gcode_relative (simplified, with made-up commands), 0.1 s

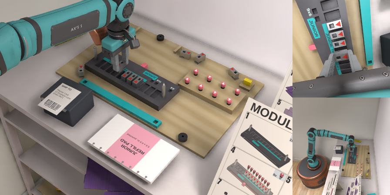R 777 -63 904, 0 -1 -100, -99 10 0, 34. Camera -61 -721 1820, 59 39 -71, 55 -84 -1

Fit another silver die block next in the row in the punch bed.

G91 G1 X0.0 Y0.3 Z-5.2 A0.3 B0.0 C0.0 S26.4
